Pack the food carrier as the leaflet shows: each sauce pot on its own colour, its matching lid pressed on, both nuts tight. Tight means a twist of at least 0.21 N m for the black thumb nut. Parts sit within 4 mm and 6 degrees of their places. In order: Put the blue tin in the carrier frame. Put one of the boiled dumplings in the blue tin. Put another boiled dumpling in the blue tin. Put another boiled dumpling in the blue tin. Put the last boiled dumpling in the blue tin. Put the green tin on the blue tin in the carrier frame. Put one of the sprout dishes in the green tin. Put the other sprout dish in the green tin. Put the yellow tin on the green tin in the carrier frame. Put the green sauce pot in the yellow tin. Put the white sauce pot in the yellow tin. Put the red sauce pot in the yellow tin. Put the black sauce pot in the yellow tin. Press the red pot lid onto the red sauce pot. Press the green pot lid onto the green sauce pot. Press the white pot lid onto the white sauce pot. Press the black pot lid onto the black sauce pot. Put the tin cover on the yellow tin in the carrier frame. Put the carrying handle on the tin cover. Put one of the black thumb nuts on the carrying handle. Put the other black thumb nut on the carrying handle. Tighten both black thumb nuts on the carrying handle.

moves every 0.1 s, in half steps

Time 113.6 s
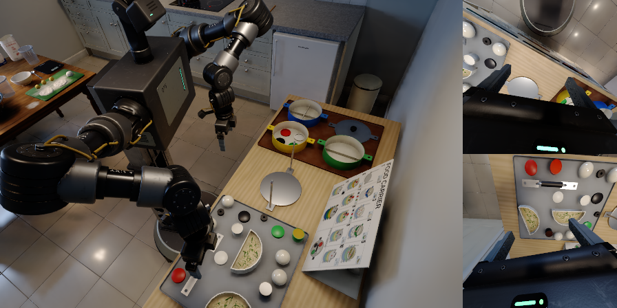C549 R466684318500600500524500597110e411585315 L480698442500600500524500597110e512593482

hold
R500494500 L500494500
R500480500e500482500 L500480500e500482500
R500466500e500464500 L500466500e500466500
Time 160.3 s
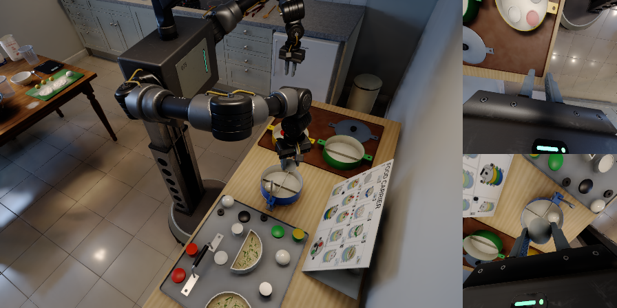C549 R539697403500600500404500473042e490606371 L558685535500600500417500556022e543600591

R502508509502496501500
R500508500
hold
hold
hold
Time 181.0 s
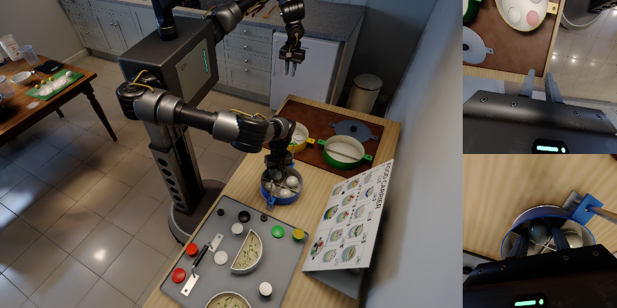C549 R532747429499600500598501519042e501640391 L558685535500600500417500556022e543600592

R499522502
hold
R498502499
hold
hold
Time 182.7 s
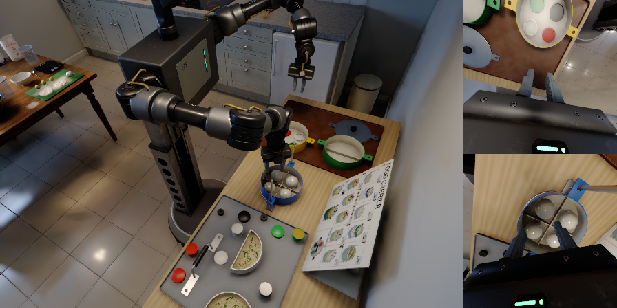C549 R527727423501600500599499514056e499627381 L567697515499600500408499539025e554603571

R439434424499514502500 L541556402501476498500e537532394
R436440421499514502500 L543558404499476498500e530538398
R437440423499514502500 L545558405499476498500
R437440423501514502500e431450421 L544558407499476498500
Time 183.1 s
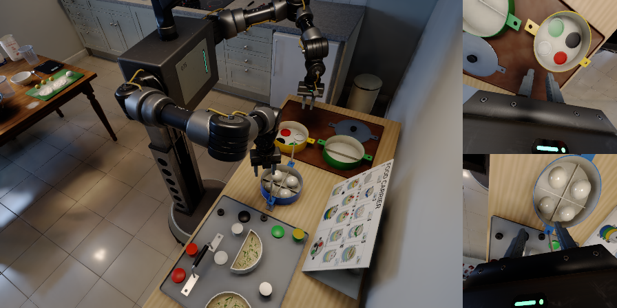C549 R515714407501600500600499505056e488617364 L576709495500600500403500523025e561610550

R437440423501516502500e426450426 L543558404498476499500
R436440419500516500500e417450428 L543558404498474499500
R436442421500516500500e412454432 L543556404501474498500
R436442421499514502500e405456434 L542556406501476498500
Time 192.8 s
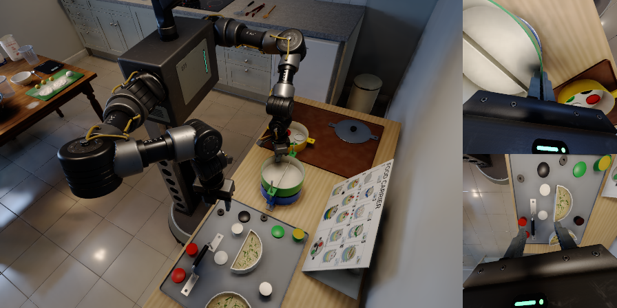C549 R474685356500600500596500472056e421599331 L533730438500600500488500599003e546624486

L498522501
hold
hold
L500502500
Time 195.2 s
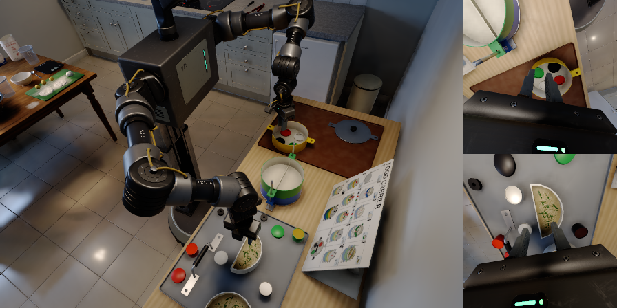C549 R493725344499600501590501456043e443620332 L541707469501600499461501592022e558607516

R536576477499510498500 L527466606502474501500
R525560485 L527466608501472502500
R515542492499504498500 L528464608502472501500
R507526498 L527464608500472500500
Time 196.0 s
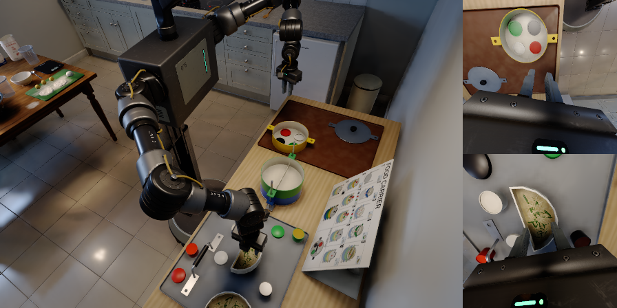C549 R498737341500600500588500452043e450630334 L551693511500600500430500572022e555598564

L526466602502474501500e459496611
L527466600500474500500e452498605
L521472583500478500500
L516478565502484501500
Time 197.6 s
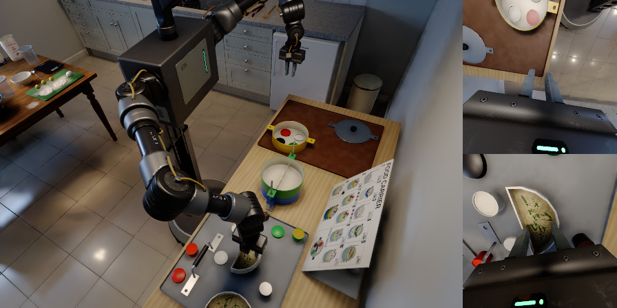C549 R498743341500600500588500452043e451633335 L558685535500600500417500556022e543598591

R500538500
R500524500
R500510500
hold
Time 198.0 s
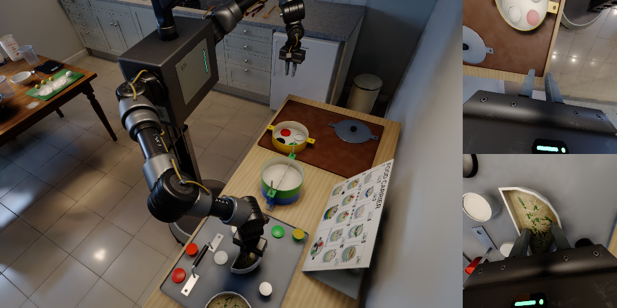C549 R498747341500600500588500452043e452636336 L558685535500600500417500556022e543598591

hold
hold
R500500500500500500511
hold
hold
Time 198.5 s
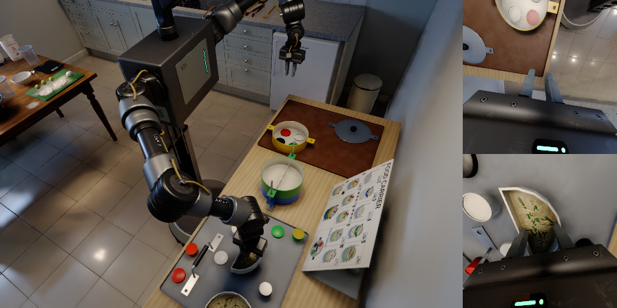C549 R498747341500600500588500452051e452636336 L558685535500600500417500556022e543598591

hold
R499494502
R499482502
R506458508
R513434519
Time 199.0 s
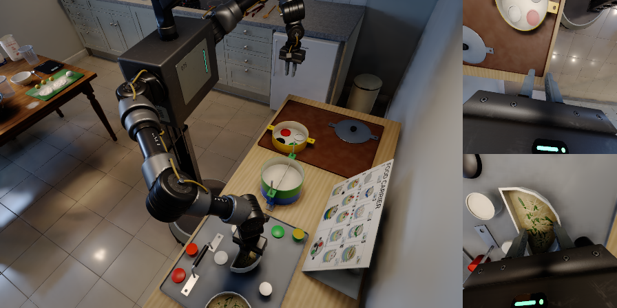C549 R498744342500600500588500452051e452634335 L558685535500600500417500556022e543598591

R523414534e510442501
R531402544
R535396552 L499500502
R537396553
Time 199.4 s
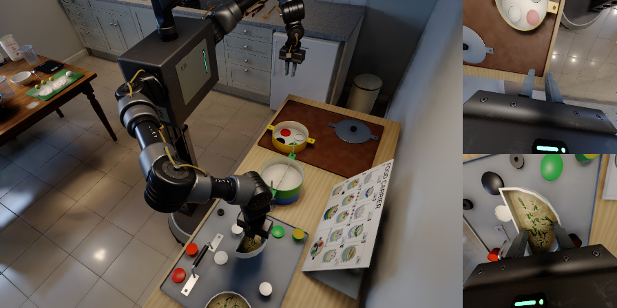C549 R503726350500600500588500452051e454623336 L558685535500600500417500556022e543599591

R536396554502502501500
R538398555
R539402559
R545410567
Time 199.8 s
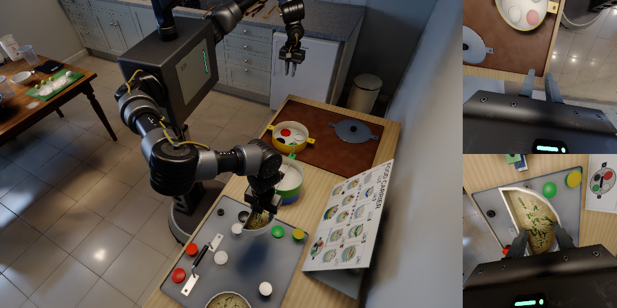C549 R511705360500600500587500451051e459611340 L558685535500600500417500556022e543599591

R551422575
R558438586
R563454591500502500500e573454570
R565468596e577456579
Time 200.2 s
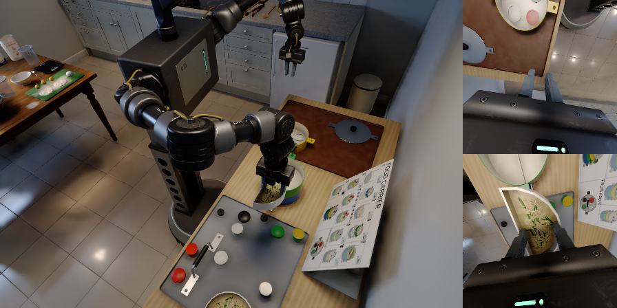C549 R520693374500600500587500451051e471603350 L558685535500600500417500556022e543599591

R567482599e576470583
R568494601500502500500
R567500599
R567500597
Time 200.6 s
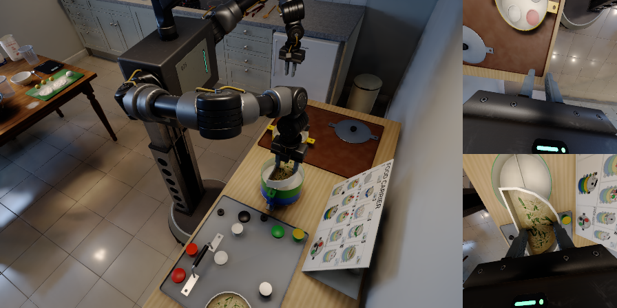C549 R534690394500600500586500450051e486599367 L558685535500600500417500556022e543599591

R557506583
R543514565
R524520538
R511518518
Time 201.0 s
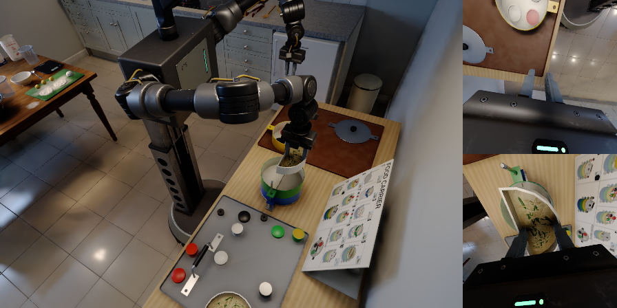C549 R545693410500600500586500450051e495602380 L558685535500600500417500556022e543599591

R501514502
hold
hold
hold
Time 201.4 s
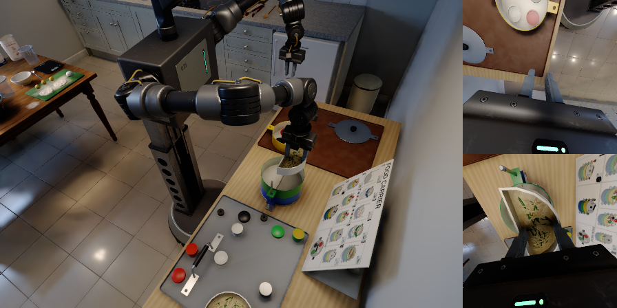C549 R545695410500600500586500450051e495604381 L558685535500600500417500556022e543599591

hold
hold
hold
R500508500
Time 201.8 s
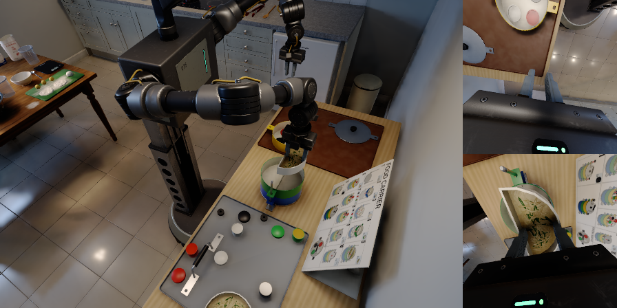C549 R545695411500600500586500450051e495604381 L558685535500600500417500556022e543599591

R500522500
R500544500
R498562499
R498580499
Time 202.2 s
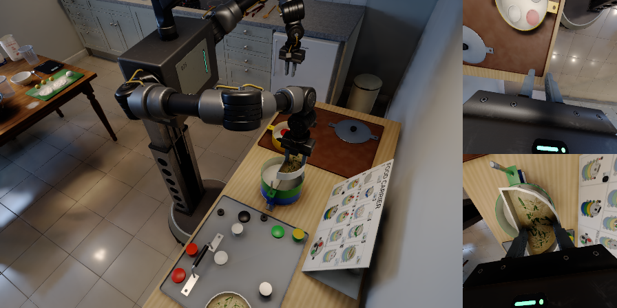C549 R545704411500600500586500450051e497609381 L558685535500600500417500556022e543599591

R498588499
R500590500
R498584499
R498570501
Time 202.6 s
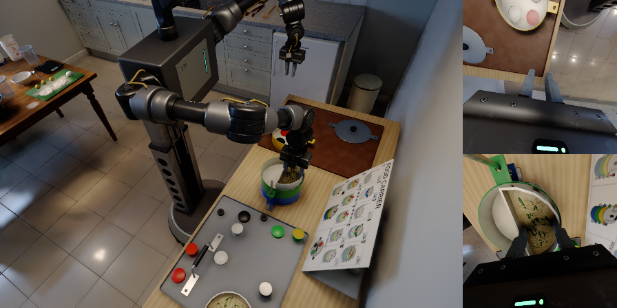C549 R545722411500600500586500450051e499621382 L558685535500600500417500556022e543599591

R499552502
R499538502
R500530500
R498524499
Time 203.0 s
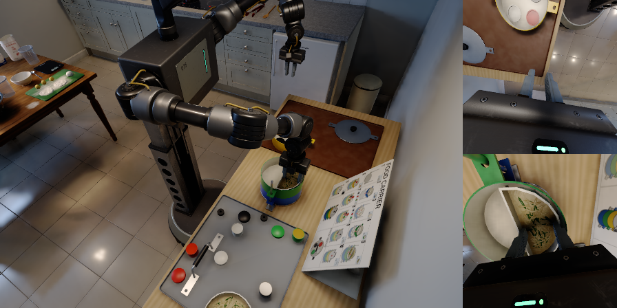C549 R545729411500600500586500450051e500628383 L558685535500600500417500556022e543599591

R499514498
R500506500
R500502500500502500500
hold
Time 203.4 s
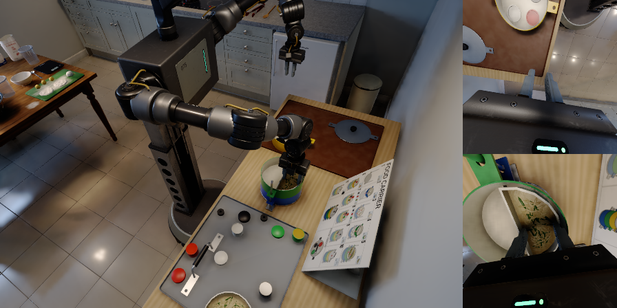C549 R545731411500600500586500449051e500629384 L558685535500600500417500556022e543599591

hold
R498502499500500500490
hold
hold
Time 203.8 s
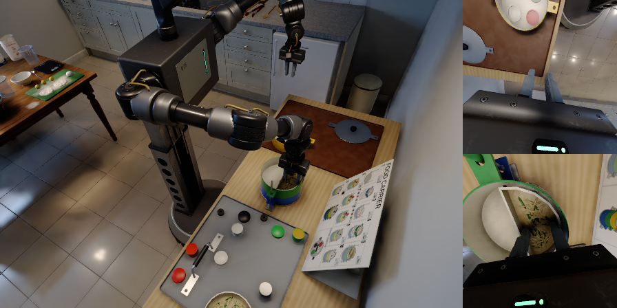C549 R545731411500600500586500449041e500629384 L558685535500600500417500556022e543599591

hold
R500498500
R500488500
R501474498
R497448495500502500500
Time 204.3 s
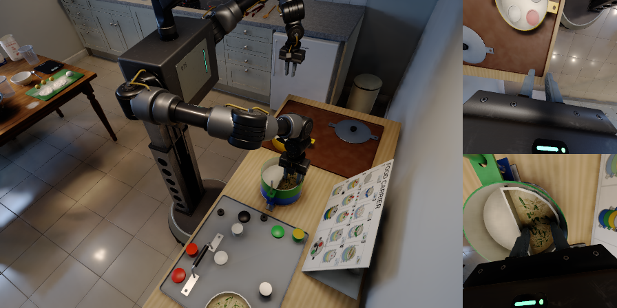C549 R545730411500600500586500449041e500628383 L558685535500600500417500556022e543599591

R491426487500504500500
R480414467500510500500
R468414445500516500500
R458420429500522500500
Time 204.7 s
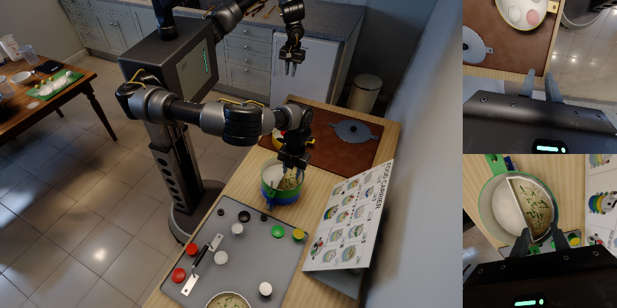C549 R541713405500600500583499444041e495617375 L558685535500600500417500556022e543599591

R452428421502524501500
R451440419501526502500e439450430
R452452417499526502500e440460436
R448480414499528502500
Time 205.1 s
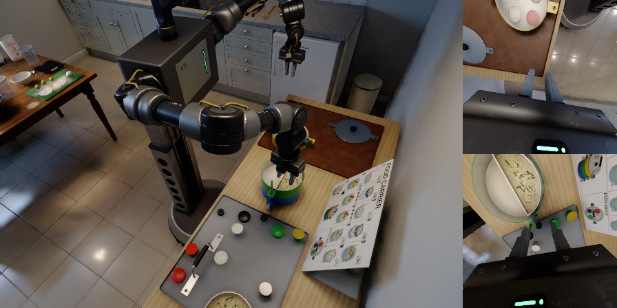C549 R532701389500600500572500430041e483607361 L558685535500600500417500556022e543599591

R446508409499530502500
R443530404500530500500
R443538402500530500500
R443540404500530500500
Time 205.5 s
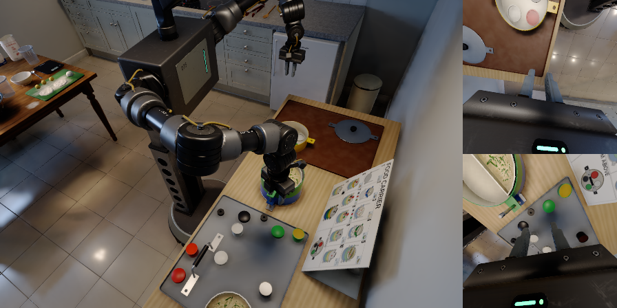C549 R521704371500600500556500417041e470610348 L558685535500600500417500556022e543599591

R443540404500530500500
R444538406500530500500
R444538406500530500500
R444540406500530500500e443520468
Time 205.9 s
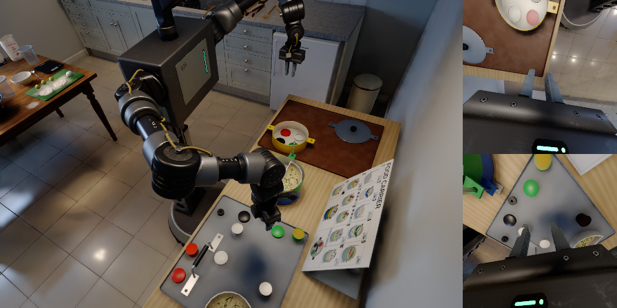C549 R510712352500600500537500407041e457616338 L558685535500600500417500556022e543599591

R443540404500530500500
R445538404498530499500
R443538404500530500500
R444538406500530500500
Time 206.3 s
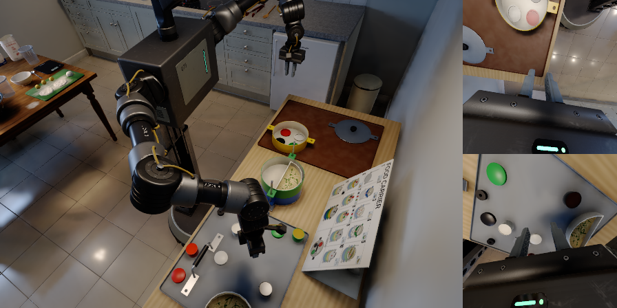C549 R499720332500600500517500402041e445621333 L558685535500600500417500556022e543599591

R444538406500530500500
R444540406498530501500
R445538404498530499500
R447536409498528499500
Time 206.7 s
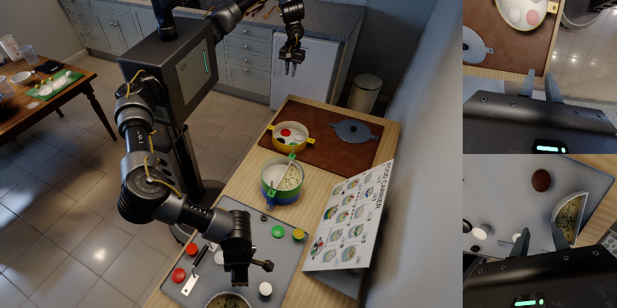C549 R488728314500600500497500400041e438627330 L558685535500600500417500556022e543599591

R450536414500528500500
R463532435500520500500
R474530455498514499500
R488524478498508499500
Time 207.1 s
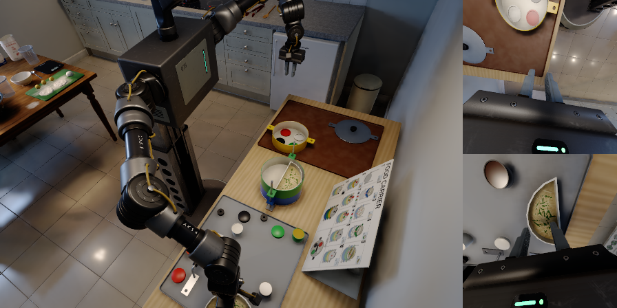C549 R480735300500600501482501402041e437632330 L558685535500600500417500556022e543599591

R494518492
R500508500
hold
R500500500
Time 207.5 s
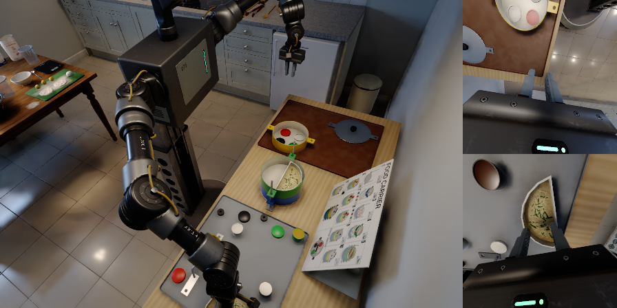C549 R479737299500600500480500402041e437634330 L558685535500600500417500556022e543599591

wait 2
R500512500
R500524500
R499540502
R502546501
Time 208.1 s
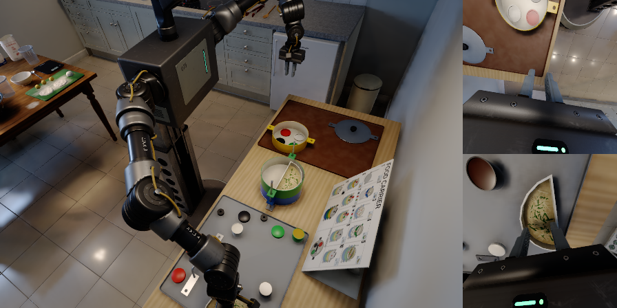C549 R479741299500600500480500402041e438637331 L558685535500600500417500556022e543599591

R500538500
R500524500
R500510500
hold
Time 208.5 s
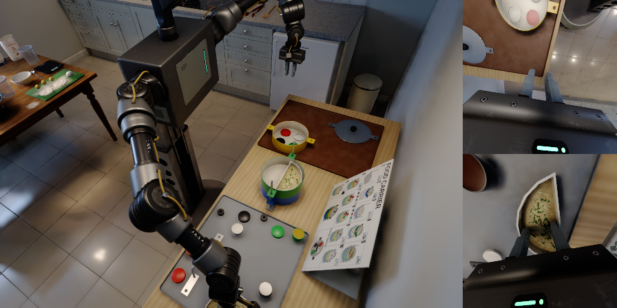C549 R479747299500600500480500402041e441641332 L558685535500600500417500556022e543599591

hold
hold
R500500500500500500513
hold
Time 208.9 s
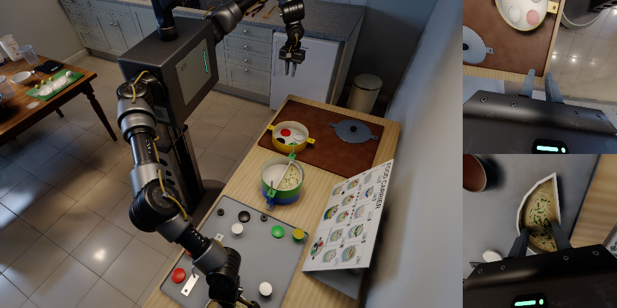C549 R479747299500600500480500402051e441641332 L558685535500600500417500556022e543599591

hold
hold
R498496499
R500486500
R501472504
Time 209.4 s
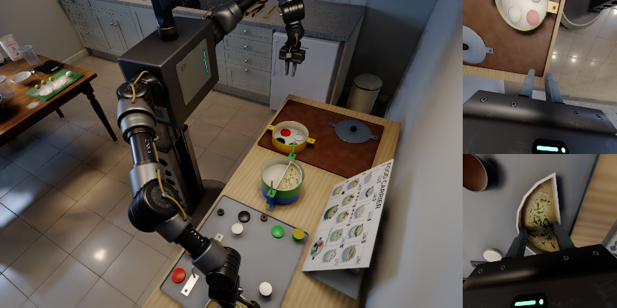C549 R479746299500600500480500402051e440641332 L558685535500600500417500556022e543599591

R507450519500494500500
R514432537500490500500
R525426564500482500500
R531432586500476500500
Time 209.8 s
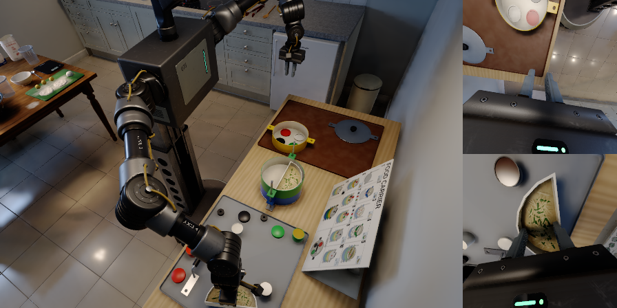C549 R482734308500600500489500401051e436632330 L558685535500600500417500556022e543599591

R538438599500470500500
R539442601500470500500
R539442601502470501500
R538442603502472501500
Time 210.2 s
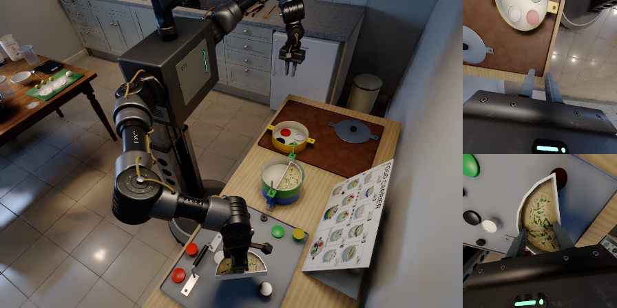C549 R489723325501600499506499400051e435624330 L558685535500600500417500556022e543599591

R539442601501472502500
R540442604501472502500
R541442602502470501500
R539442601500470500500
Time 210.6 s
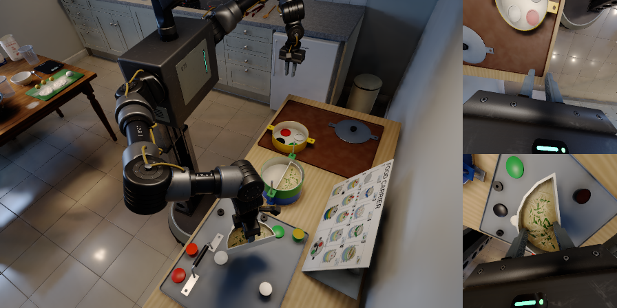C549 R498711347500600500528500404051e443618332 L558685535500600500417500556022e543599591

R539442601500470500500e559456528
R537442601502472501500e565442536
R538446603502472501500e565442540
R540450606500470500500e568452545
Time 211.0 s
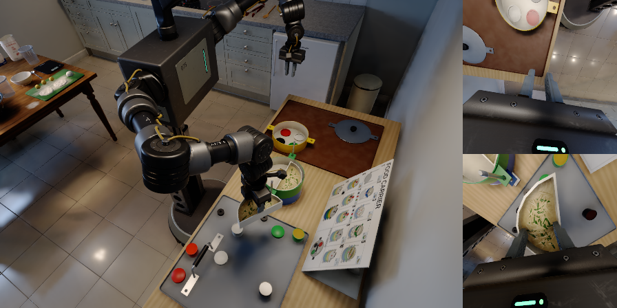C549 R505700368500600500547500412051e455608338 L558685535500600500417500556022e543598591

R541458608500468500500e571462550
R541462608502468501500
R542472611502468501500
R542480612500468500500
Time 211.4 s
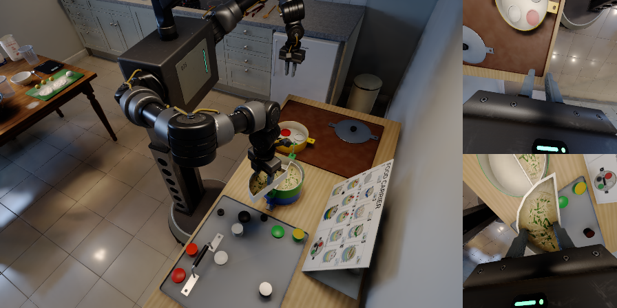C549 R514693389500600500565500424051e470602350 L558685535500600500417500556022e543598591

R542490612500468500500
R544494613500468500500
R541498608500468500500
R538498603500470500500
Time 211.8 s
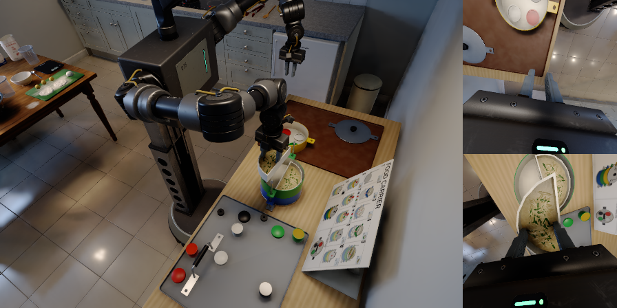C549 R521692409500600499579500438052e485601365 L558685535500600500417500556022e543598591

R530504582502476501500e547498568
R522508559502484501500
R510514528501492498500
R503514511501496498500
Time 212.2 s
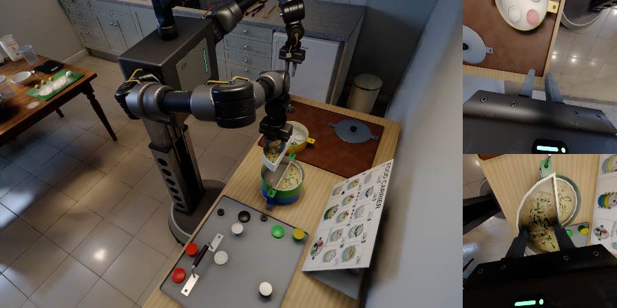C549 R526694422500600500586500449052e492601376 L558685535500600500417500556022e543598591

R500510500
hold
R500500500
hold
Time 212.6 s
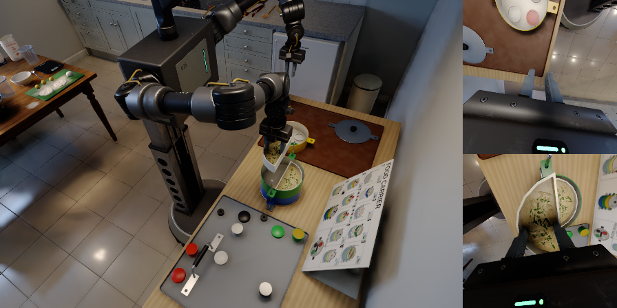C549 R526695422500600500586500449052e493602376 L558685535500600500417500556022e543598591

hold
hold
hold
R498508499
R498520499
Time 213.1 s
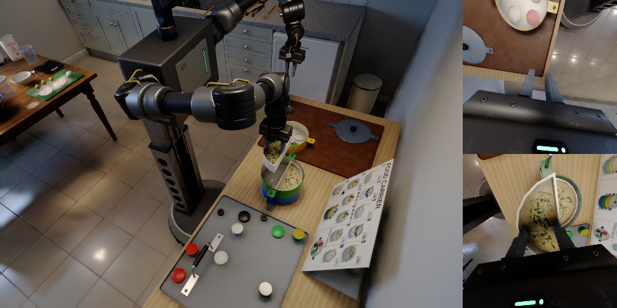C549 R526695422500600500586500449052e493603376 L558685535500600500417500556022e543598591

R500542500
R500560500
R500580500
R500590500
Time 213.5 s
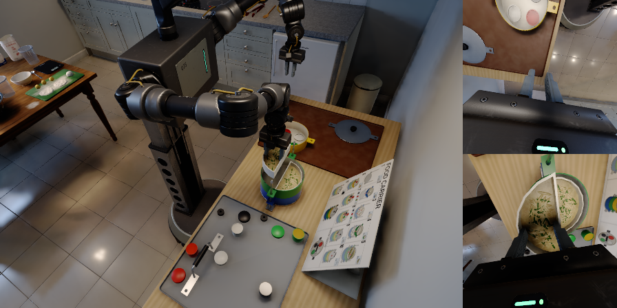C549 R526706422500600500586500449052e495611377 L558685535500600500417500556022e543598591

R501592498
R500584500
R498568499
R498552499
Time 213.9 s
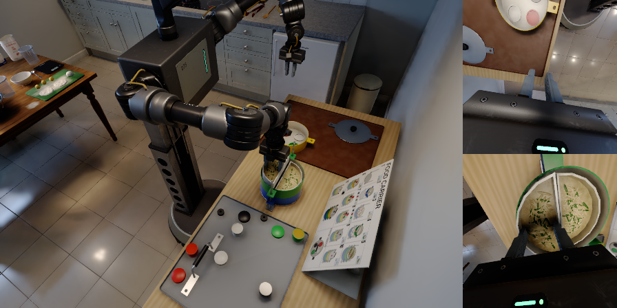C549 R526724422500600500586500449052e497624378 L558685535500600500417500556022e543598591

R498538499
R500530500
R500522500
R500514500
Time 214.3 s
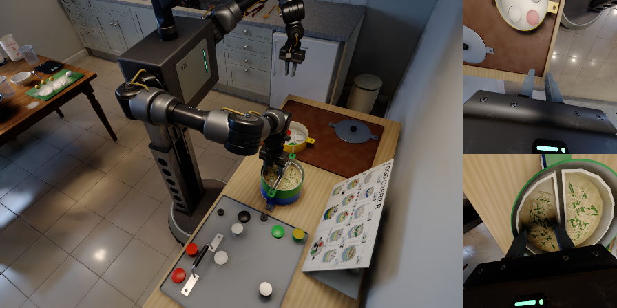C549 R526730422500600500586500449051e497629379 L558685535500600500417500556022e543598591

R500506500
hold
hold
R498502499500500500490 L500500500500500500503
hold
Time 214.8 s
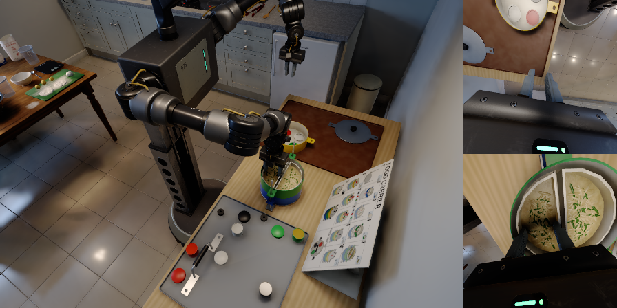C549 R526731422500600500586500449051e497629379 L558685535500600500417500556022e543598591

hold
R500500500
R500492500 L497502497500498500500
R500482500 L495508490500494500500
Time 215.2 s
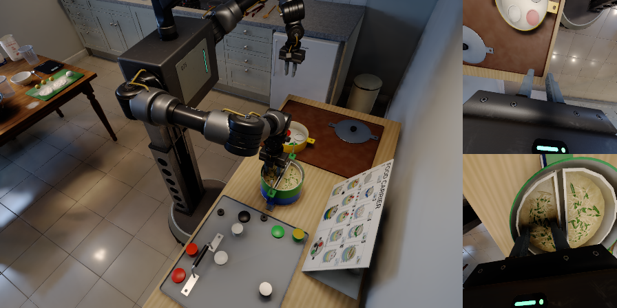C549 R526731422500600500586500449041e497629379 L558685535500600500417500555025e543599591

R497460497 L490520476500488500500
R493436489e491446483 L484534462500480500500
R481420473e480432469 L478546446500472500500
R461420449 L474558434500466500500
